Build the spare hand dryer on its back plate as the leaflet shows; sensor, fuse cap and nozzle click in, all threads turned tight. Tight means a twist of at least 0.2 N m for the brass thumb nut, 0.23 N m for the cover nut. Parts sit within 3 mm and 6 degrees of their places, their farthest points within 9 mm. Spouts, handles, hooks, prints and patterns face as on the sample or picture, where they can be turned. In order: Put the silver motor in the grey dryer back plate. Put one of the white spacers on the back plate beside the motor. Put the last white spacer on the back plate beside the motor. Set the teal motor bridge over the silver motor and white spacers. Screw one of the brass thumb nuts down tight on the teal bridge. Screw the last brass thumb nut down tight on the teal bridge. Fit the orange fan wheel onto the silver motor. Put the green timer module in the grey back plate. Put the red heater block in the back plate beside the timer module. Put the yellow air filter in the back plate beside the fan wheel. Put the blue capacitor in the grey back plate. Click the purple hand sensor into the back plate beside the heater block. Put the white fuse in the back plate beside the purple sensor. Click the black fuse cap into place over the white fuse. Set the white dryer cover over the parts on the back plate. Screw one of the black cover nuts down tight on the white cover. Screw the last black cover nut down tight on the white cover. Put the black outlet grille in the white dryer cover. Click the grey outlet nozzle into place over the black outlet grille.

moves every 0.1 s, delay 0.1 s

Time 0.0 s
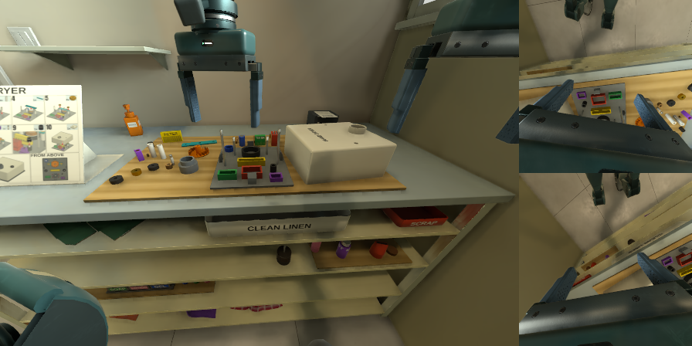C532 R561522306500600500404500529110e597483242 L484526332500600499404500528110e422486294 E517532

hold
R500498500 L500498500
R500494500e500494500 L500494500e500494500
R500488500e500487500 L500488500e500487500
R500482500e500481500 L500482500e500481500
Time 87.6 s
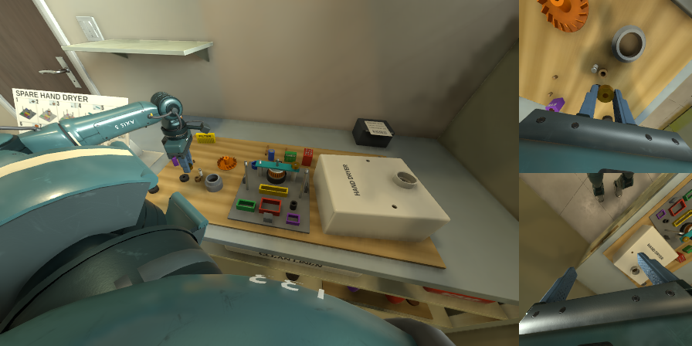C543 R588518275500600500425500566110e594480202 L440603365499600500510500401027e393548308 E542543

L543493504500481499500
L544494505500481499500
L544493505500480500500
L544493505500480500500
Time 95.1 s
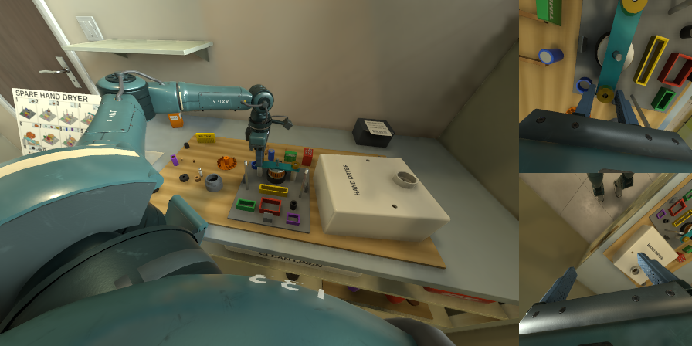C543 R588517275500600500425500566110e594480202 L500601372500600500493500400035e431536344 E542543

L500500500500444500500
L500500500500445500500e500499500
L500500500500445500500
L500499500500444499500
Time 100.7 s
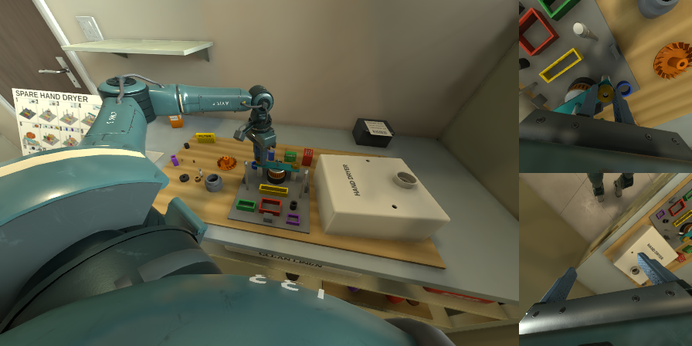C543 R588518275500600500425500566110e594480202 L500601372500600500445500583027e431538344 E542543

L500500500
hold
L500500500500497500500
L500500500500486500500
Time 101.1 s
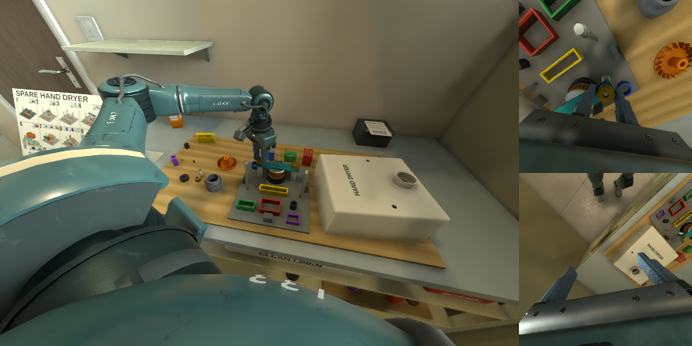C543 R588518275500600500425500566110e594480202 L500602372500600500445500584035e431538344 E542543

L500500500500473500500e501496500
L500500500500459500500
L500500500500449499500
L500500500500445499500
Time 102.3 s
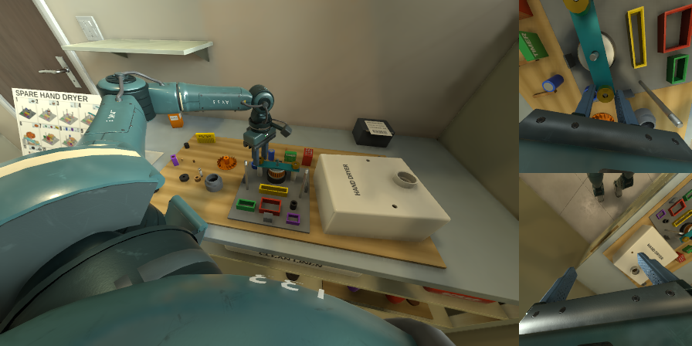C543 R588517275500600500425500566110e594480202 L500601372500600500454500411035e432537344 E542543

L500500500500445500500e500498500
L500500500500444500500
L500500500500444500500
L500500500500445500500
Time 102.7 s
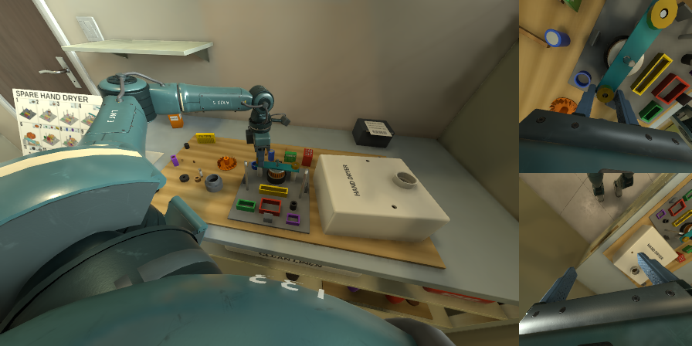C543 R588518275500600500425500566110e594480202 L500602372499600499533500406035e432537344 E542543

L500499500500445499500e498498499
L500500500500444499500
L500500500500444500500
L500500500500444500500
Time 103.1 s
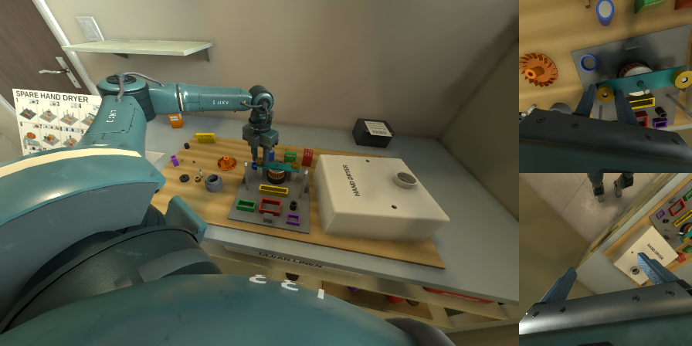C543 R588518275500600500425500566110e594480202 L500602372500600499591500459035e432537344 E542543

L500500500500445500500e501497500
L500500500500444500500
L500499500500444499500
L500500500500445499500
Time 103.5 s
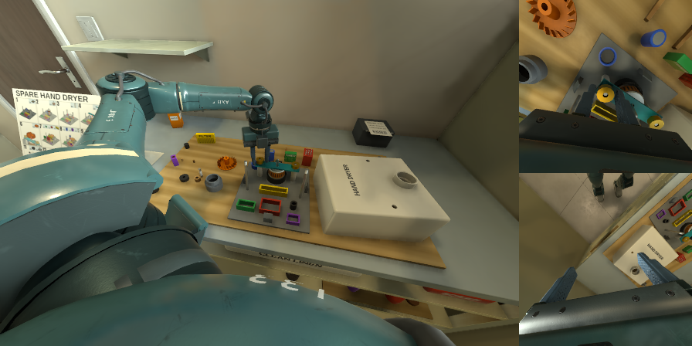C543 R588518275500600500425500566110e594480202 L500601372500600500593500538035e431536344 E542543

L500500500500445500500
L500500500499444500500e501496500
L500500500499446499500
L500499500500454499500
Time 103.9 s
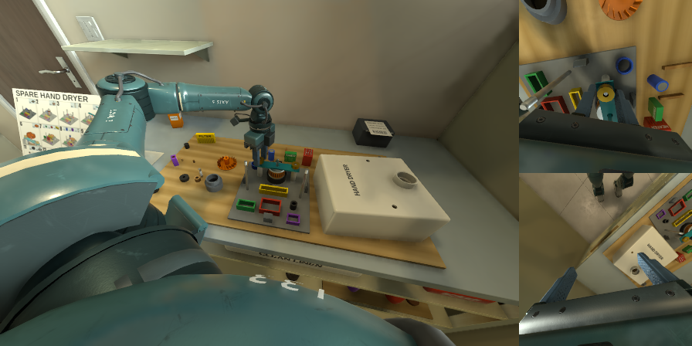C543 R588518275500600500425500566110e594480202 L500601372500600500537500593035e431536344 E542543

L500500500500464500483
L500501500500479500500
L500501500500492500500
L500501500
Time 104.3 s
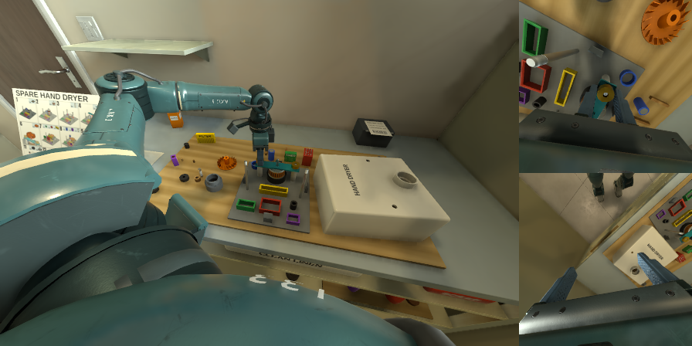C543 R588517275500600500425500566110e594480202 L500601372501600501495499600028e431536344 E542543

hold
hold
L500501500500503500500
L500501500500514500500
L500501500500527500500
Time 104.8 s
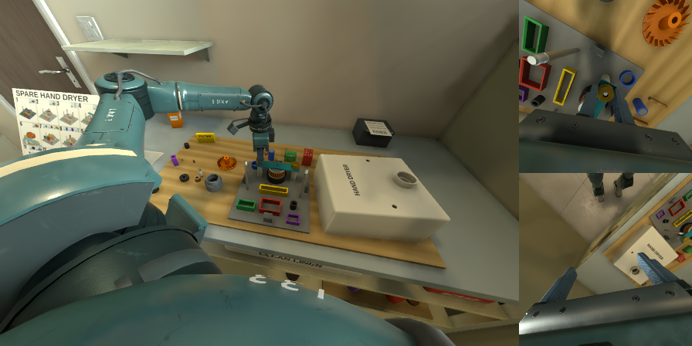C543 R588517275500600500425500566110e594480202 L500601372501600501497499600027e431536344 E542543

L500501500500541501500
L500501500500551501500
L500501500500555501500e500499500
L500501500500556501500
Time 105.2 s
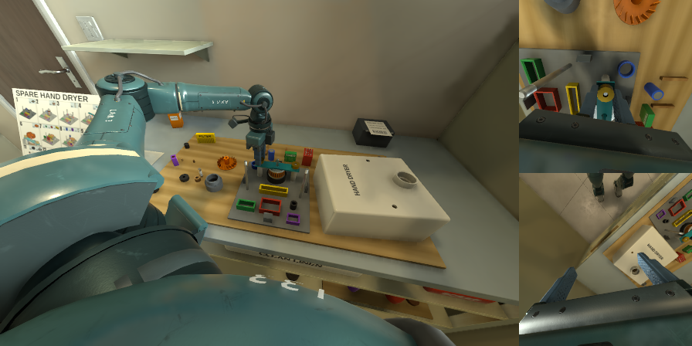C543 R588517275500600500425500566110e594479202 L500601372501600500556500583027e431537344 E542543

L500501500501556501500
L500501500501556501500
L500501500501555501500e501497500
L500501500500556501500
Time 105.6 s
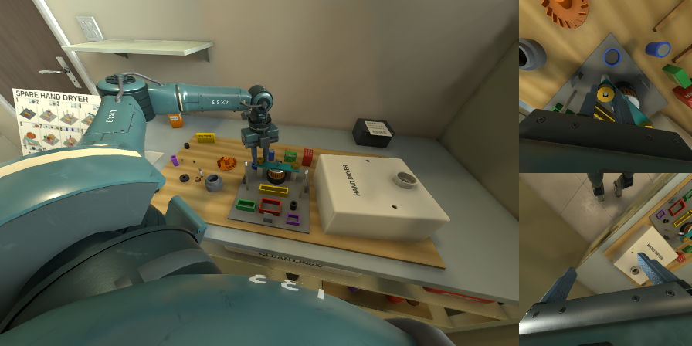C543 R588518275500600500425500566110e594480202 L500601372501600499599499517027e431537344 E542543

L500501500500556501500
L500501500501556501500
L500501500501556501500
L501501500501556501500
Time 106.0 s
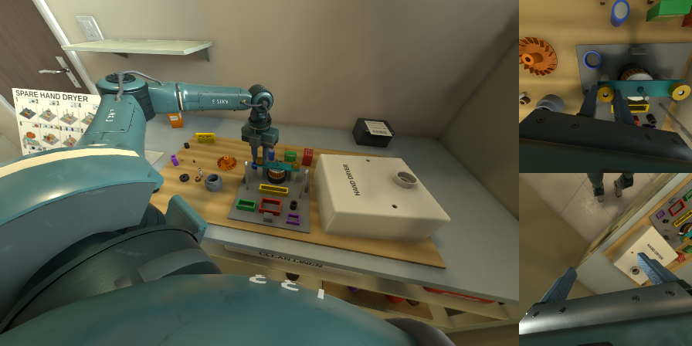C543 R588517275500600500425500566110e594480202 L500601372500600499586499448027e431537344 E542543

L501501500501555501500e500499500
L501501500501556501500
L501501500501556500500
L501501500501556500500
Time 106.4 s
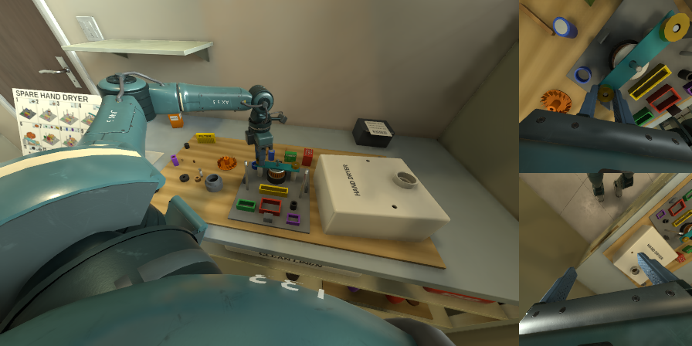C543 R588518275500600500425500566110e594480202 L500601372500600499522499402027e432537344 E542543

L501501500501556500500e501497500
L501501500501556500500
L501501500501556500500
L501501500501556500500
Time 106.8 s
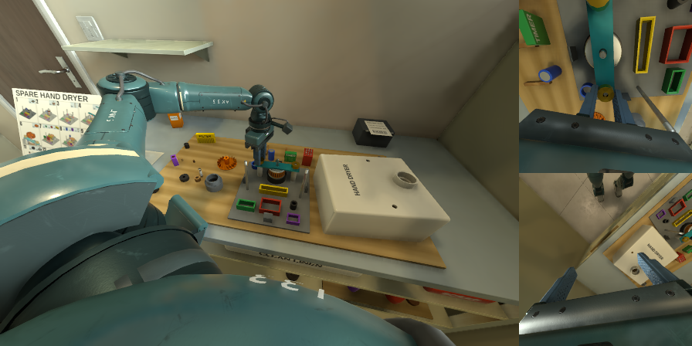C543 R588517275500600500425500566110e594480202 L500601372499600499436499423027e432537344 E542543

L501501500501556500500
L501501499501556500500
L501501499501556500500
L500501499501556500500e498498499
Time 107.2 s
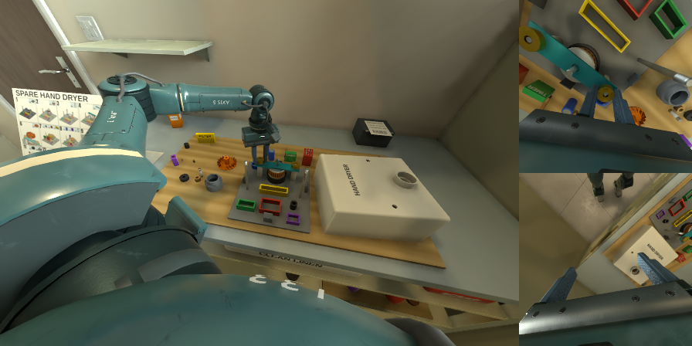C543 R588517275500600500425500566110e594480202 L500601372499600500400499494027e432538344 E542543

L500501499501556500500
L500501499500554500500
L500501499500546500500
L500501499500536500500
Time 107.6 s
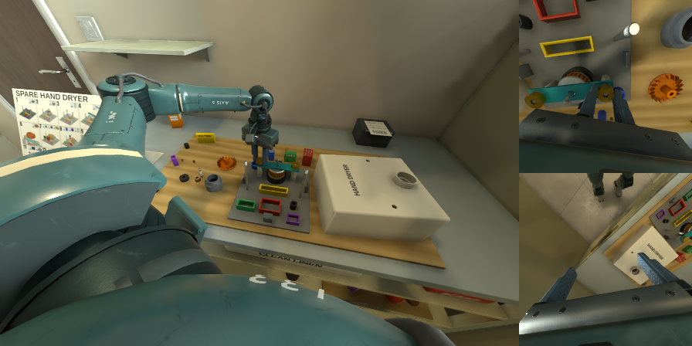C543 R588518275500600500425500566110e594480202 L500601372500600500420500560027e431537344 E542543

L500501500500521500500
hold
hold
hold
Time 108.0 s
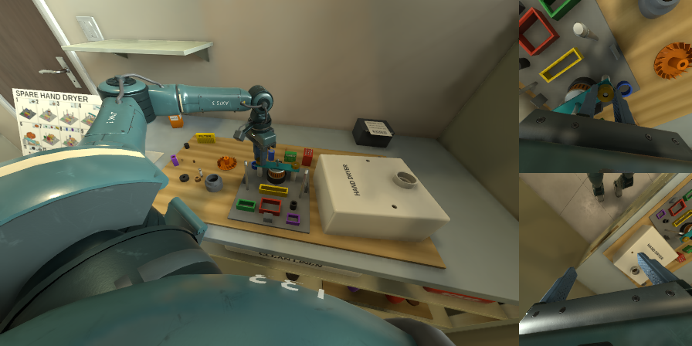C543 R588518275500600500425500566110e594480202 L500601372500600500445500583027e431538344 E542543

L500501500500500500510
L500501500500500500508
hold
hold
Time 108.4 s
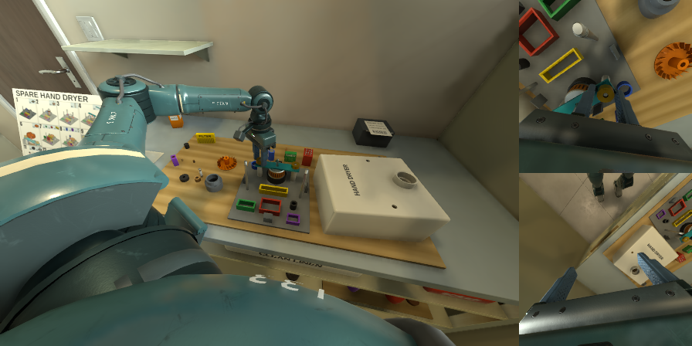C543 R588518275500600500425500566110e594480202 L500602372500600500445500583035e431538344 E542543

L500500500500493500500
L500500500500480500500
L500499500500465500500e501496500
L500499500500453500500
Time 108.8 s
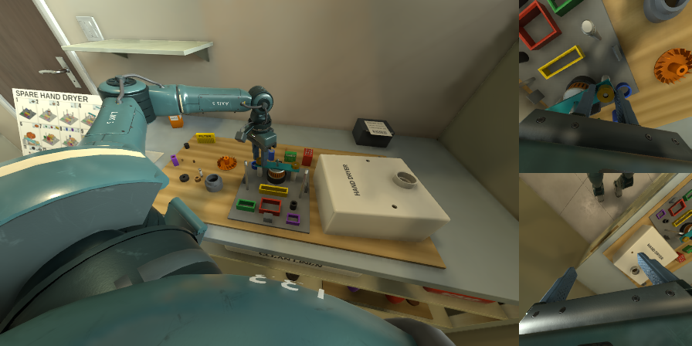C543 R588518275500600500425500566110e594480202 L500602372500600500434500576035e431538344 E542543

L500499500500446500500
L500500500500444500500
L500500500500443500500
L500500500500444499500e500499500
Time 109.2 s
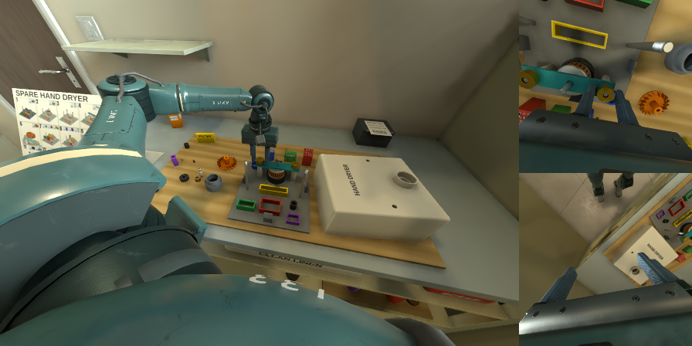C543 R588517275500600500425500566110e594480202 L500601372500600500401500512035e431537344 E542543

L500500500500444499500
L500500500500443500500
L500500500500444500500
L500500500500444499500e501497500
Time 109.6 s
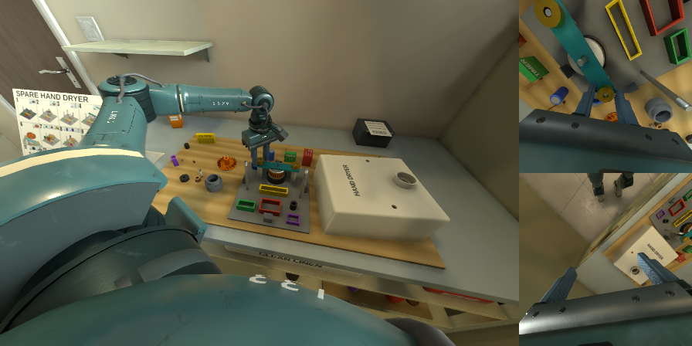C543 R588518275500600500425500566110e594480202 L500602372499600500431500427035e432538344 E542543

L500500500500444499500
L500499500500443500500
L500499500499443500500
L500500500500444499500
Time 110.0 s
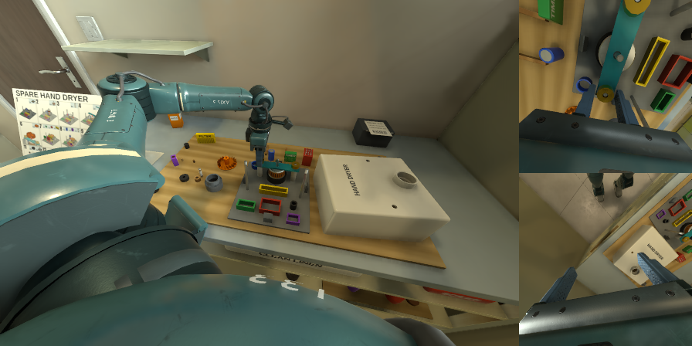C543 R588518275500600500425500566110e594480202 L500601372499600500506500400035e432537344 E542543

L500500500500444499500e498498499
L500500499500444500500
L500499500500443500500
L500500500500444500500
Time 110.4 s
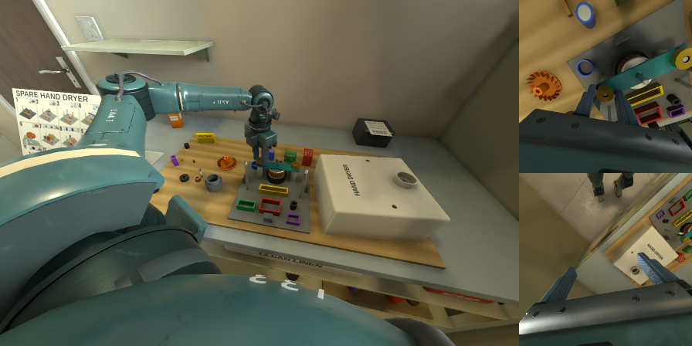C543 R588518275500600500425500566110e594480202 L500601372500600500577500436035e432537344 E542543

L500500500500449500500
L500500500500457500500e501496500
L500500500500471499483
L500500500500487499500
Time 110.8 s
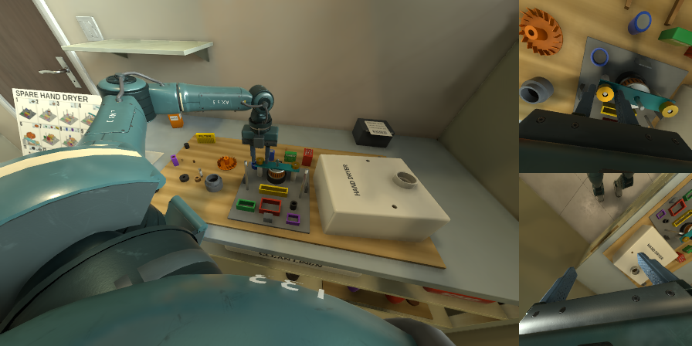C543 R588518275500600500425500566110e594480202 L500601372500600500600500500034e432536344 E542543

L500501500
hold
hold
hold
L500501500500507500500
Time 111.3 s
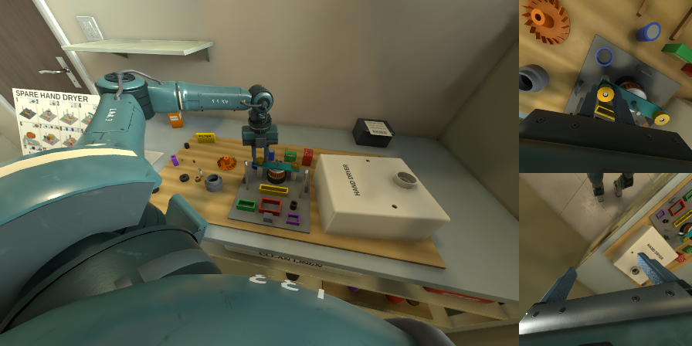C543 R588517275500600500425500566110e594480202 L500601372500600500600500506027e431536344 E542543

L500501500500519500500
L500501500500533500500
L500501500500544501500
L500501500500551501500
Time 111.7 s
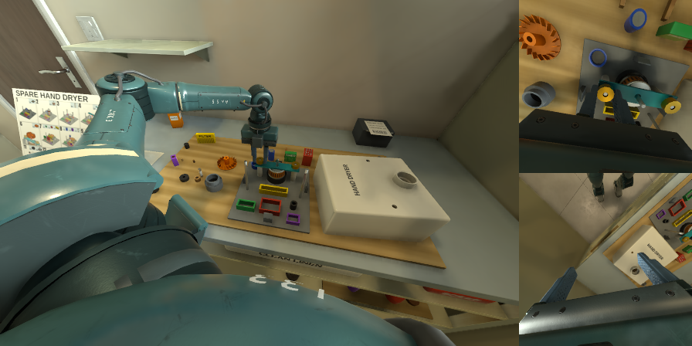C543 R588517275500600500425500566110e594480202 L500601372501600500596499472027e431536344 E542543

L500501500500553501500
L500501500500553501500
L500501500501552501500e503498501
L500501500501553501500
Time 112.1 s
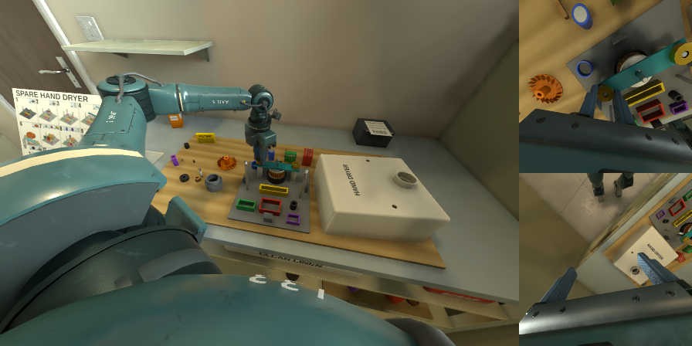C543 R588517275500600500425500566110e594480202 L500601372500600499550499414027e431537344 E542543

L500501500501553501500
L500501500501553501500
L500501500501553500500
L500501500501553500500e500499500
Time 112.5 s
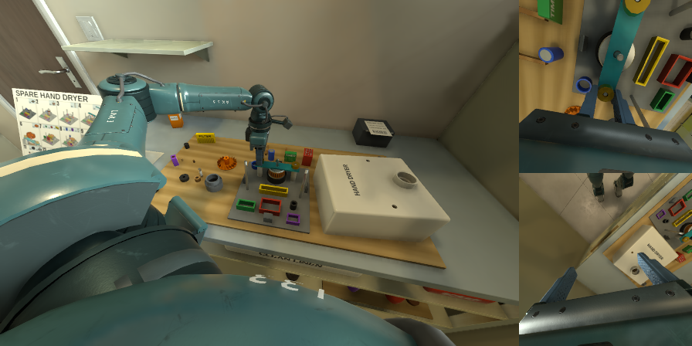C543 R588518275500600500425500566110e594480202 L500601372500600499476499403027e432537344 E542543

L500501500501553500500
L500501500501553500500
L500501500501553500500
L500501500501553500500
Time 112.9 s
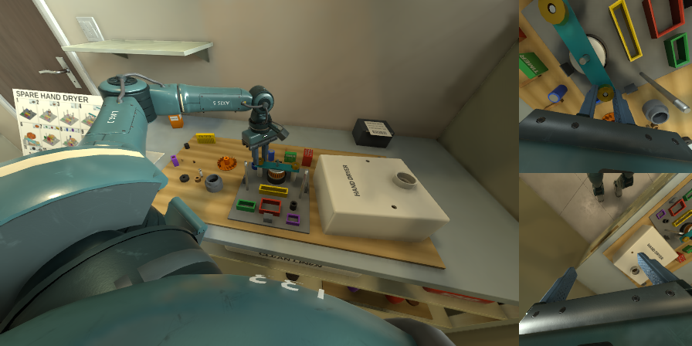C543 R588518275500600500425500566110e594480202 L500602372499600500410499456027e432538344 E542543

L500501500501553500500e499497499
L500501500501553500500
L500501500501553500500
L500501500500549500500
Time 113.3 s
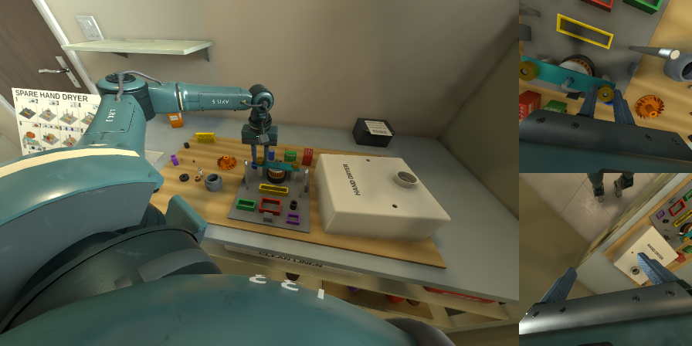C543 R588517275500600500425500566110e594479202 L500601372500600501404500529027e431537344 E542543

L500501500500542500500
L500501500500530500500
hold
L500501500500505501500
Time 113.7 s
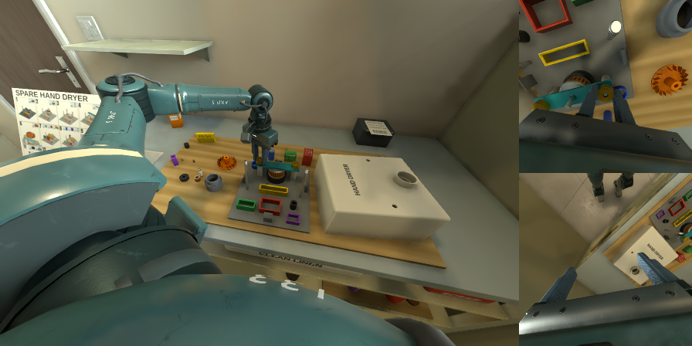C543 R588517275500600500425500566110e594479202 L500601372501600500424500565028e431537344 E542543

hold
hold
L500501500500501500510
hold
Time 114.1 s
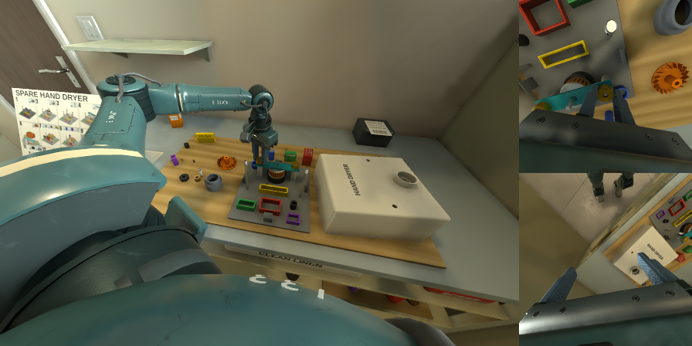C543 R588517275500600500425500566110e594480202 L500601372500600500425500566028e431537344 E542543

hold
hold
L500492500
L501479500
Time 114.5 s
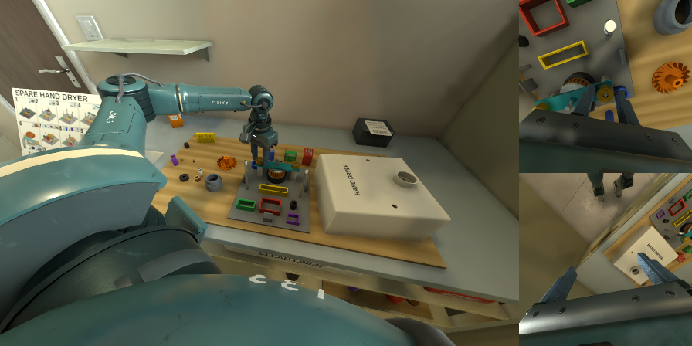C543 R588517275500600500425500566110e594480202 L500600372500600500426500567038e431537344 E542543

L497471502501497500500
L489472506500491500500
L481483511500486500492
L474498515500482500500
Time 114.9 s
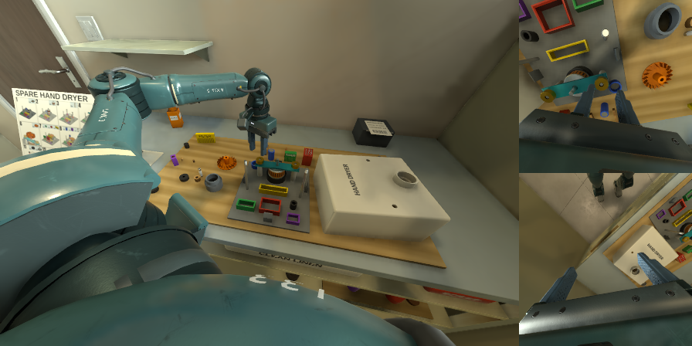C543 R588517275500600500425500566110e593480202 L497590374500600500420500561036e429535343 E542543

L471509517500481500500e484501492
L471514517500480500500
L472515517500480500500
L472517516500480500500
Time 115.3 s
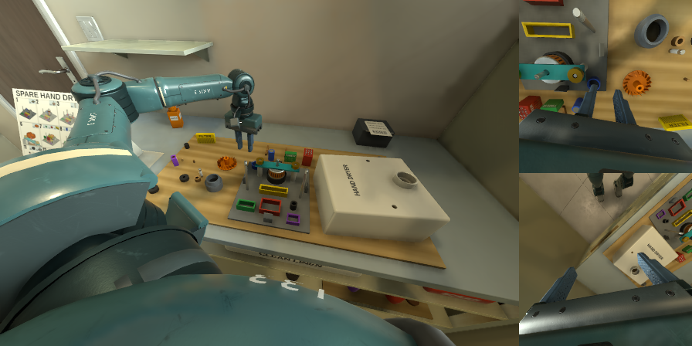C543 R588518275500600500425500566110e594480202 L485594381500600501407500536030e423537340 E542543

L472517516500481500500
L472517516500481500500
L473517515500481500500
L475516514500481500500
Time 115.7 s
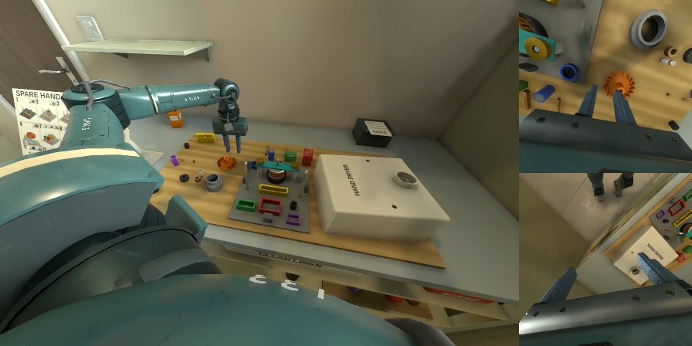C543 R588518275500600500425500566110e594480202 L472602388500600500400500504030e418540337 E542543

L480514512500484500500
L486511508500489500500
L491510505501493500500
L496509502
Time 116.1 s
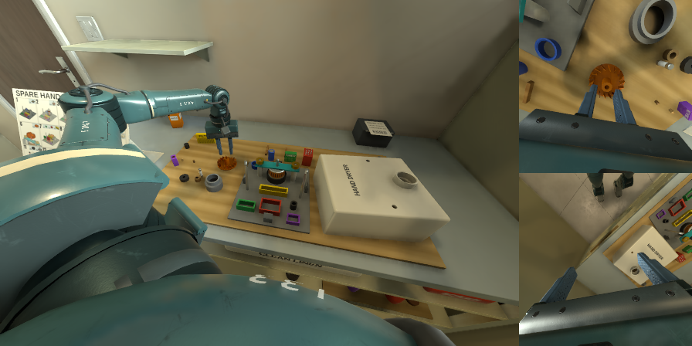C543 R588518275500600500425500566110e594480202 L465608392500600500401500486030e417541336 E542543

L499506501500498500500
hold
hold
L500500500
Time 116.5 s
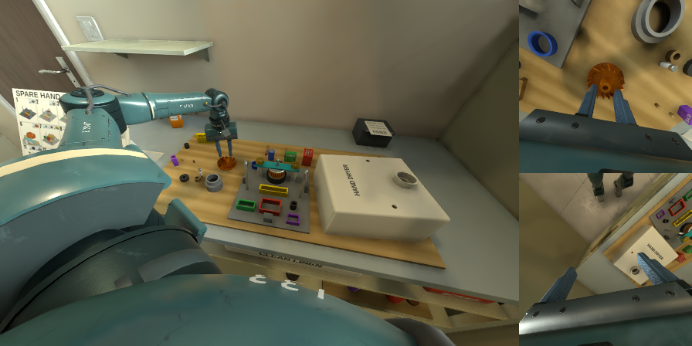C543 R588518275500600500425500566110e594480202 L465609392500600500401500484030e417541336 E542543

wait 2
L500508500
L500516499
L500519499
L500518500
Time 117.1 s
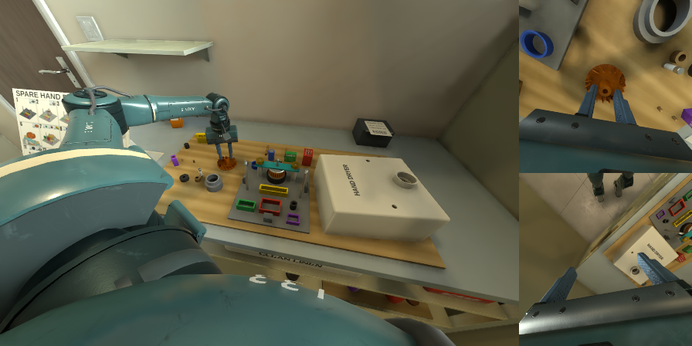C543 R588518275500600500425500566110e594480202 L465614392500600500401500484030e418542336 E542543

L501515500
L501511500500501500482
L500506500
hold
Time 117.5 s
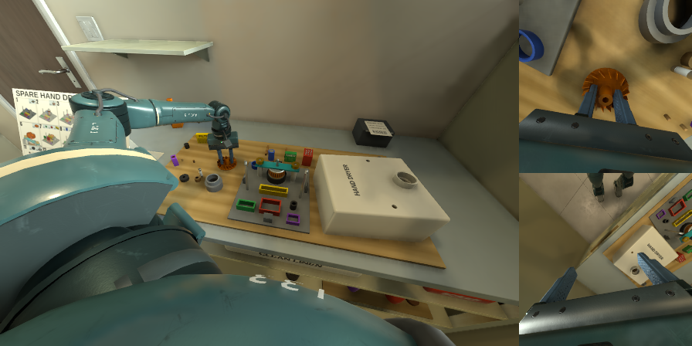C543 R588518275500600500425500566110e594480202 L465619392500600500401500485021e419543337 E542543

hold
L500501500
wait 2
L500489500500497500500
L501476500500494500500
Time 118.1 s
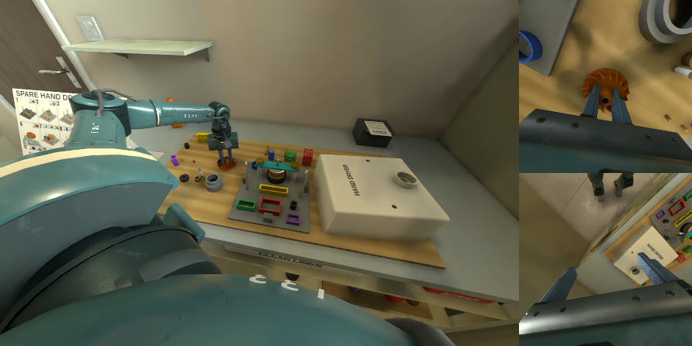C543 R588518275500600500425500566110e594480202 L465618392500600500401500484020e418543337 E542543

L505462498500490500500
L512455494500487500500
L522456490500486500500
L532463485500486500500e510488505
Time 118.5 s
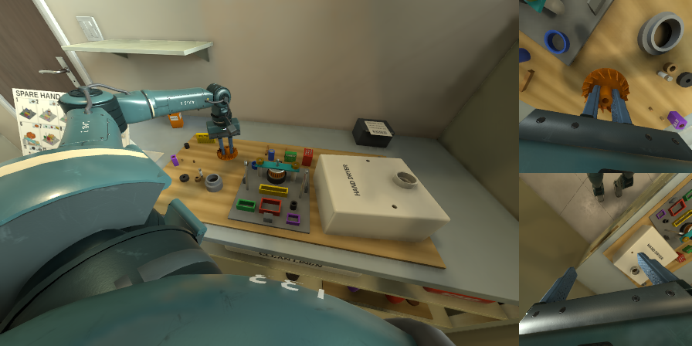C543 R588518275500600500425500566110e594480202 L470601390500600501406500467020e418540336 E542543

L539472482500486500500
L543478480500486500500
L545485479499486500500
L547488478499486500500
